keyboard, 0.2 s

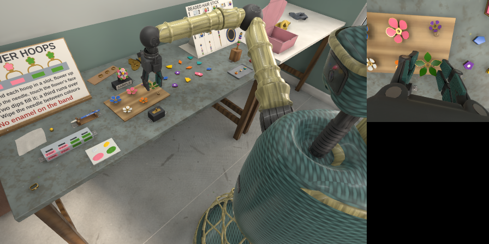R -105 632 847, 0 100 1, 84 -1 54, 54. Base. Camera 706, 5 72 69, 100 -7 0

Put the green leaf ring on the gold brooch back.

> d8 r5 s40 e3 x3
